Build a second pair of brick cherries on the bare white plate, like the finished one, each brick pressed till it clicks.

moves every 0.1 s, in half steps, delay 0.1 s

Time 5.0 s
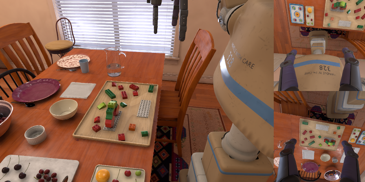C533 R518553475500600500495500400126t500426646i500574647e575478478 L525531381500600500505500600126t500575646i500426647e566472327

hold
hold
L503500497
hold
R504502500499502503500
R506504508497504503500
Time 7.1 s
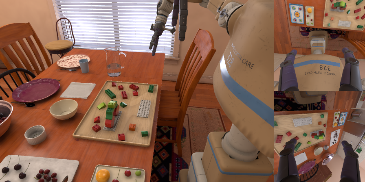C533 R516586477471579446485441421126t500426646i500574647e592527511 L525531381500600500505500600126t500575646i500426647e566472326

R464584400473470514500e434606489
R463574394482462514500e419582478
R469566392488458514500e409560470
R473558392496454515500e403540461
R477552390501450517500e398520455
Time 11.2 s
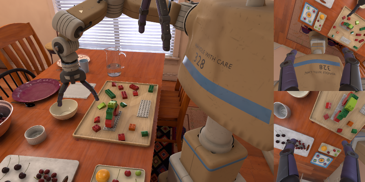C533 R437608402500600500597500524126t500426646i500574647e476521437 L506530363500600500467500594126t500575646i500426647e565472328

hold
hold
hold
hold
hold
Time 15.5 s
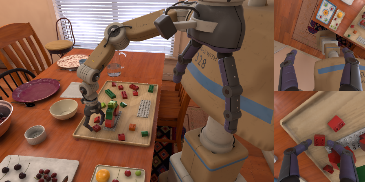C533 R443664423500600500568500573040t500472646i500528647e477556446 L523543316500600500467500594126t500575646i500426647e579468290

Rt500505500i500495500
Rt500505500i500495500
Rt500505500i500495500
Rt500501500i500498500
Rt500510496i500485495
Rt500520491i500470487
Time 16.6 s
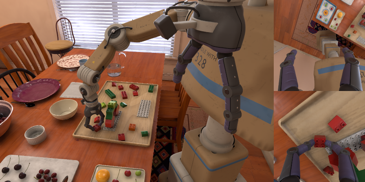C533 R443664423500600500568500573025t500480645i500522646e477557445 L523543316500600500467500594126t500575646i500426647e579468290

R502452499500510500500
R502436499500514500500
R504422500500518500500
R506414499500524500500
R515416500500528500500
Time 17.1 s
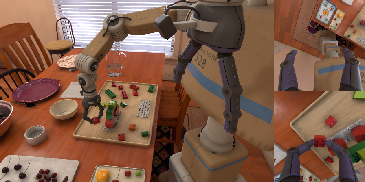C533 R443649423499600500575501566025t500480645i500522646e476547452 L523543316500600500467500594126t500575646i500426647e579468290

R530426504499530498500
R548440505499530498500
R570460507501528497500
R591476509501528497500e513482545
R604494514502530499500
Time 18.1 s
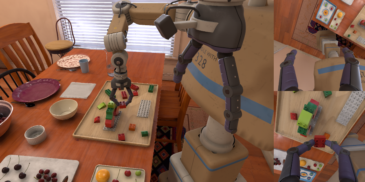C533 R480634431499600500598501517025t500480645i500522646e484539478 L523543316500600500467500594126t500575646i500426647e579468290

R570558561499528498500e540526557
R567562565500528500500e543522555
R559564557500526500500e545526548
R548560547500520500500
R537552536500516500500
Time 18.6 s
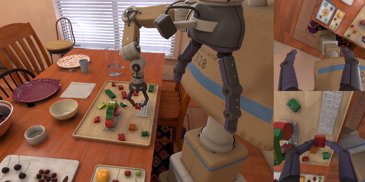C533 R499649447500600500600500491025t500480645i500522646e495548491 L523543316500600500467500594126t500575646i500426647e579468290

R526544526500512500500
R514530513
R507522506498502501500e514512507
Re512508508
R502504499
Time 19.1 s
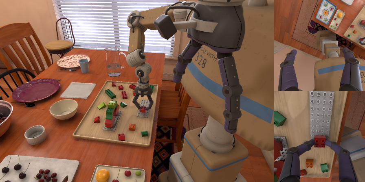C533 R505659454500600500598500482025t500480645i500522646e500553495 L523543316500600500467500594126t500575646i500426647e579468290

hold
hold
hold
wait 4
R504514500502500499500
R504524500
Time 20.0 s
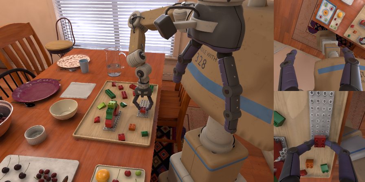C533 R505660454500600500598500482025t500480645i500522646e501554496 L523543316500600500467500594126t500575646i500426647e579468290

R500518500502500499500
R495506498
R497502497
hold
R504502498
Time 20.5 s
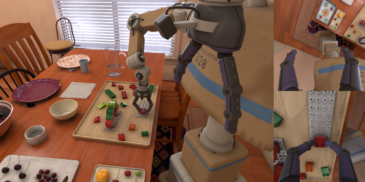C533 R504662454500600501598500482025t500480645i500522646e499555494 L523543316500600500467500594126t500575646i500426647e579468290

R509502501
R507508501
R503516501
R502520499
R502522499
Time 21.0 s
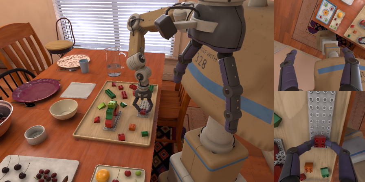C533 R504664454500600501598500482024t500480645i500521645e500556494 L524543316500600500467500594126t500575646i500426647e579468290

hold
hold
hold
R503512501t500514495i500479493
R503504501t500499500i500499500
R502502499t500498500i500501500
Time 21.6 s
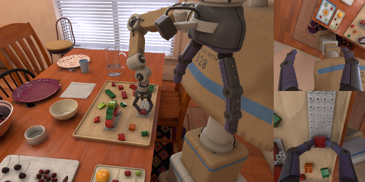C533 R504664454500600501598500482025t500480645i500522645e500556494 L523544316500600500467500594126t500575646i500426647e579468290

R502500499t500496500i500503500
R502494499t500489500i500510500
R503486501t500486501i500513501
R500472504500496500500t500490501i500509501
R496462511500492500500t500496501
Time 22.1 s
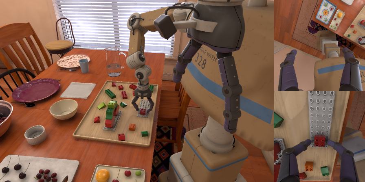C533 R505661454500600501598500482049t500467646i500533646e500555495 L523543316500600500467500594126t500575646i500426647e579468290

R488460527500488500500
R476462545500484500500
R466472567500482500500
R456484584500480500500
R448496601500478500500
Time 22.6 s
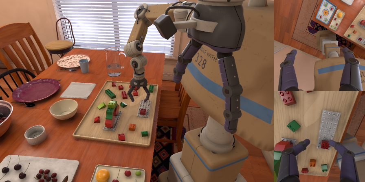C533 R498651466500600500600500496053t500465646i500535647e509546503 L523543316500600500467500594126t500575646i500426647e579468290

R442504608501476502500
R441506610501476502500
R442506612501476502500
R441508615501476502500
R443510610503478501500
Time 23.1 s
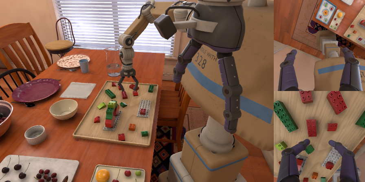C533 R482652496500600499598500518053t500465646i500535647e517542508 L523543316500600500467500594126t500575646i500426647e579468290

R448512601503480501500
R456516584501482502500e456518473
R466520567501486502500
R473518549503490503500
R488518527
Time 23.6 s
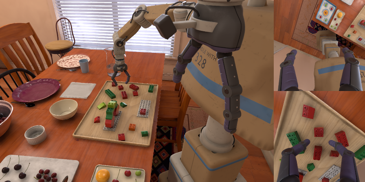C533 R469656519500600499594500533053t500465646i500535647e507547502 L523543316500600500467500594126t500575646i500426647e579468290

R495514513503498501500
hold
R502504499
hold
hold
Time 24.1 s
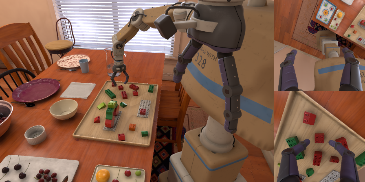C533 R468659522500600500594500535053t500465646i500535647e504551499 L523543316500600500467500594126t500575646i500426647e579468290

hold
R503516501t500505500i500495500
R501530502
R500532500t500505500i500495500
R501522497t500505500i500495500
R502512499t500505500i500495500
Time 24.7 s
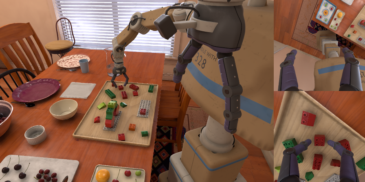C533 R467663522500600500594500535044t500470646i500530647e503555497 L523543316500600500467500594126t500575646i500426647e579468290

R504504498t500505500i500495500
Rt500505500i500495500
Rt500505500i500495500
Rt500505500i500495500
Rt500501500i500499500
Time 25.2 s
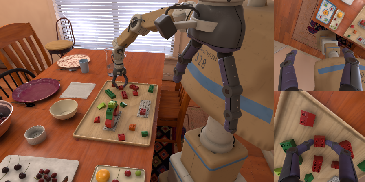C533 R468665522500600500594500535029t500477646i500524647e503556496 L523543316500600500467500594126t500575646i500426647e579468290

Rt500511496i500485495
Rt500521491i500470487
R502500499t500528486i500460478
R502494499t500526487i500461479
R502484499t500527487i500461479
R508474494500504500500t500526488
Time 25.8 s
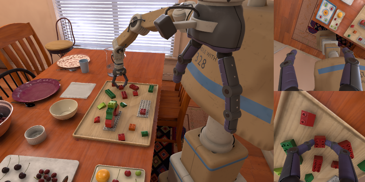C533 R467664522500600500594500535025t500480645i500522646e503556496 L523543316500600500467500594126t500575646i500426647e579468290

R515468485500508500500
R529464470498514501500
R542466456498520501500
R559474440500524500500
R571486426499526498500
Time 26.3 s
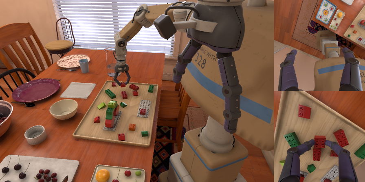C533 R473656517499600500597501525025t500480645i500522646e511546505 L523543316500600500467500594126t500575646i500426647e579468290

R579496416499526498500
R583502410497526499500
R585504409497528499500
R585506409497528499500
R574512420498524501500
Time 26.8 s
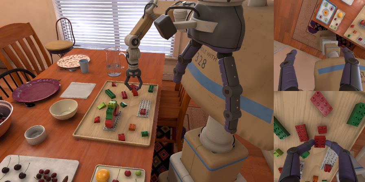C533 R493654495500600501600500500025t500480645i500522646e523541511 L523543316500600500467500594126t500575646i500426647e579468290

R565518433500520500500
R548522451499516498500
R533522466497512499500
R520520481
R511516491500502500500
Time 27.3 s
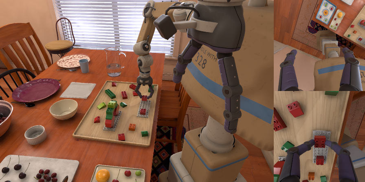C533 R508658479500600500598500482025t500480645i500522646e520544509 L523543316500600500467500594126t500575646i500426647e579468290

R505510496
hold
hold
R503502501
hold
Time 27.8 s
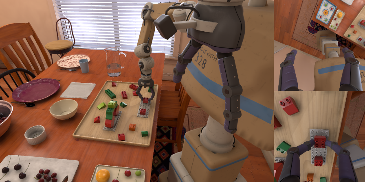C533 R509660477500600500598500481025t500480645i500522646e518545508 L523543316500600500467500594126t500575646i500426647e579468290

hold
hold
R497512499
R495522498502500499500
R501516497
R506504499
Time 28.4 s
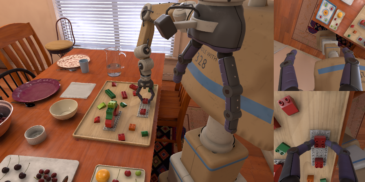C533 R509662478500600501598500481025t500481645i500522646e516546507 L523543316500600500467500594126t500575646i500426647e579468290

R505502502
R504502505
R501502502
R497502499
R497508497
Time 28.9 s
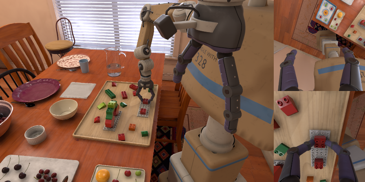C533 R509663478500600501598500481025t500480645i500522646e516547507 L523543316500600500467500594126t500575646i500426647e579468290

R501516497
R501520497
R501522497
hold
hold
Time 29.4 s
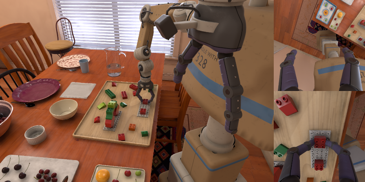C533 R509664478500600501598500481024t500481645i500522645e515547507 L524543316500600500467500594126t500575646i500426647e579468290

hold
R501512497t500514495i500479493
R501506497t500499500i500499500
R503504497t500498500i500501500
R503500497t500496500i500503500
R504494498500498500500t500488500i500509500
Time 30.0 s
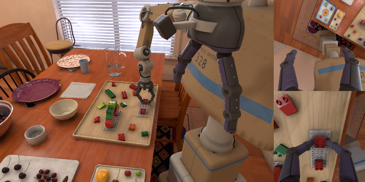C533 R509664478500600501598500481029t500478645i500524645e515547507 L523543316500600500467500594126t500575646i500426647e579468290

R502484499500496500500t500485501i500513501
R501472502500488500500t500490501i500509501
R498462512500480500500i500504501
R490460528500468500500
R483464547500458500500
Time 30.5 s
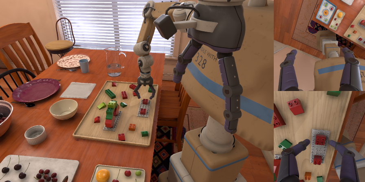C533 R508657480500600501600500493054t500465646i500535647e520543509 L523543316500600500467500594126t500575646i500426647e579468290

R474474570500448500500
R468486588500440500500
R461498602500436500500
R456508610500436500500
R460518604500442500500
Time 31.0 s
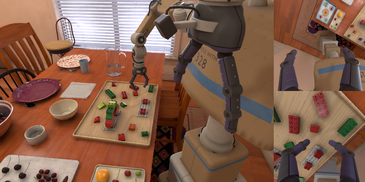C533 R499652502500600500590500544053t500465646i500535647e528537513 L523543316500600500467500594126t500575646i500426647e579468290

R466522589501452502500
R475522569501462502500
R483520551501470502500
R490518528501482502500
R497514512
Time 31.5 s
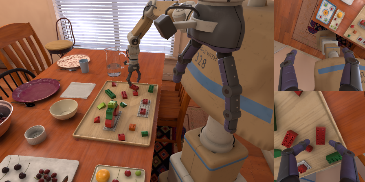C533 R491657522500600500567500574053t500465646i500535647e522541510 L523543316500600500467500594126t500575646i500426647e579468290

R500508504
R503504501
hold
hold
hold
R504518498t500505500i500495500
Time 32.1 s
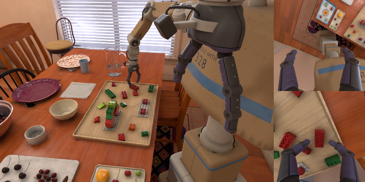C533 R491659523500600500567500575053t500465646i500535647e520543510 L523543316500600500467500594126t500575646i500426647e579468290

R504534498
R501532497t500505500i500495500
R501524497t500505500i500495500
Rt500505500i500495500
Rt500505500i500495500
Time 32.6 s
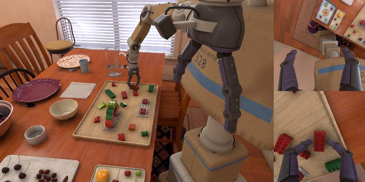C533 R491665523500600500567500574042t500471646i500530647e517547508 L523543316500600500467500594126t500575646i500426647e579468290

Rt500505500i500495500
R502502499t500505500i500495500
Rt500505500i500495500
Rt500500501i500498500
Rt500510497i500485495
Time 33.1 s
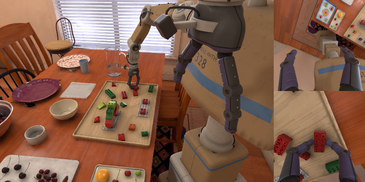C533 R491665523500600500567500574029t500478646i500523647e517547508 L523543316500600500467500594126t500575646i500426647e579468290

Rt500520492i500470487
R502500499t500528486i500461479
R502492499
R504484498500504500500t500527487i500461479
R507474491500512500500
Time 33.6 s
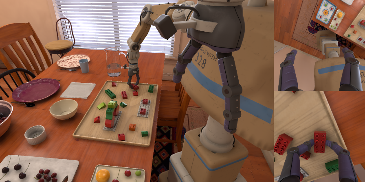C533 R491664523499600500567500574025t500480645i500522646e517547508 L523543316500600500467500594126t500575646i500426647e579468290

R509466481500520500500
R515462465500532500500
R524462444500544500500
R534468422500552500500
R539476405500560500500
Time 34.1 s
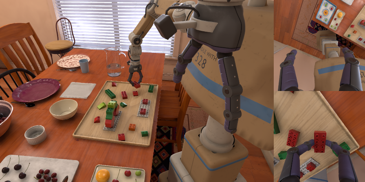C533 R495655513499600501586500552025t500480645i500521646e524539511 L523543316500600500467500594126t500575646i500426647e579468290

R544486396497562499500e520494507
R546492389497564499500e506502504
R542502399497556499500e489510494
R535512415500548500500e475514493
R529518435500538500500
